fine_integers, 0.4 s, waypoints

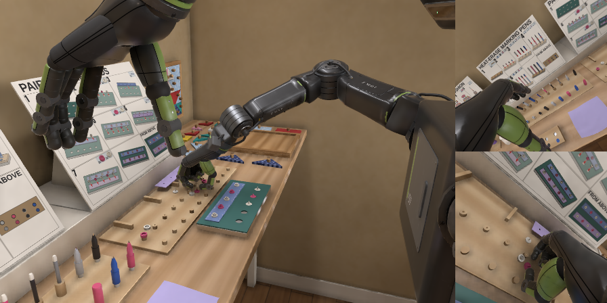R 577 -214 13, 0 0 -100, 100 1 0, 7, tips 17 31 106, 18 63 108, 6 43 74, -10 40 66, -22 39 60. L 424 285 327, 0 0 -100, -100 0 0, 96, tips 15 12 123, 21 -106 124, 4 -106 125, -13 -107 122, -28 -104 102. Base. Camera 214 566 435, 31 -89 -34, -94 -33 0
57705,-21394,1340,22072,22296,4,671,1734,3124,10611,1809,6258,10765,616,4333,7419,-1015,4032,6631,-2152,3864,5958,42369,28482,32682,22202,-22200,-12,9600,1503,1197,12309,2111,-10565,12424,401,-10619,12530,-1255,-10691,12154,-2815,-10437,10222,0,0,0

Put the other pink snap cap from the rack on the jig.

57697,-21413,417,22080,22296,-2,665,1736,3103,10615,1805,6266,10760,575,4374,7464,-1021,4033,6647,-2130,3866,5961,42355,28485,32682,22195,-22193,-2,9600,1500,1196,12309,2112,-10565,12424,401,-10619,12530,-1257,-10691,12154,-2816,-10436,10223,-5,-9,3
